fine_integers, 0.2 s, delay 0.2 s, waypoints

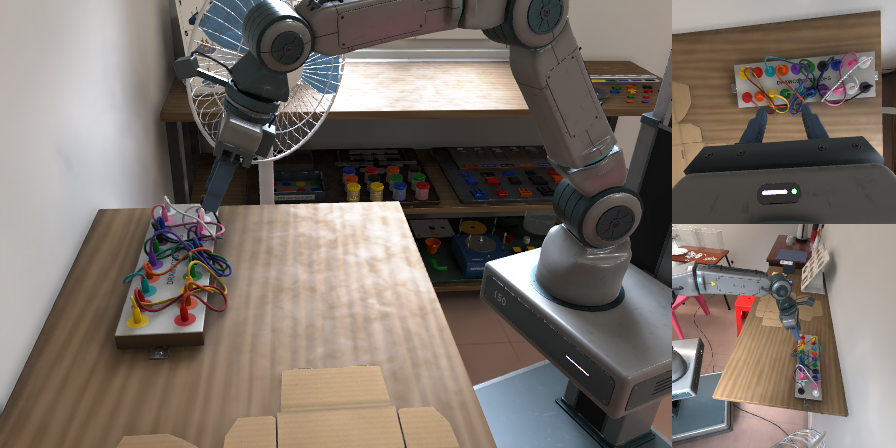R 689 -94 161, 38 -13 -92, -34 -94 0, 50. Camera 869 646 545, -38 -78 -50, -90 43 2
68925,-9412,16073,29662,-5177,6231,4971

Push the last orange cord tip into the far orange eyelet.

68636,-9371,16391,29671,-5177,6149,4971
